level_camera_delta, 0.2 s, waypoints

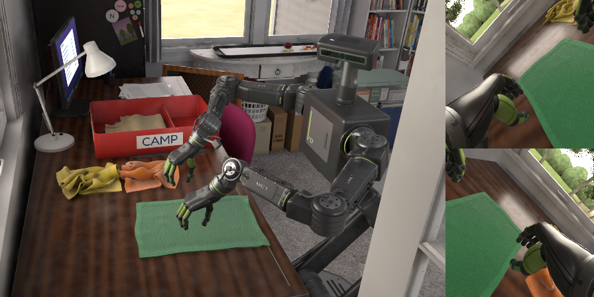R -110 847 1401, -4 100 -3, -89 -5 -45, 41, tips 15 19 124, 21 75 126, 4 75 125, -13 75 122, -27 77 109. L -45 848 1164, -5 100 0, 100 5 7, 40, tips 14 -19 124, 21 -74 126, 4 -75 125, -12 -75 122, -28 -77 109. Base. Camera 956, 2 45 89, 100 -5 0

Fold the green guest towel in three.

R468499494500508501501t500500500i500501500m500500500r500500500l499499501 L466499495500492501499t500500500i500500500m500500500r500501500l500500500 B500500500
